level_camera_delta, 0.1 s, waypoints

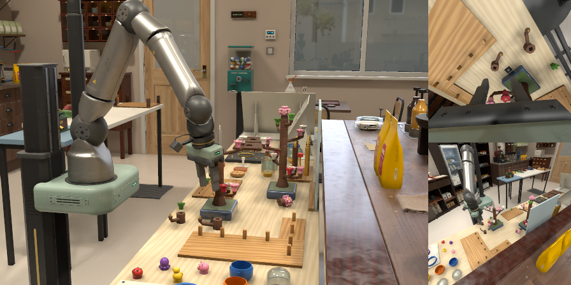R -13 391 1353, 13 98 13, -65 -1 76, 44. Camera 526, 0 19 98, 100 0 0

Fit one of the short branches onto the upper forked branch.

R507515499504518495500
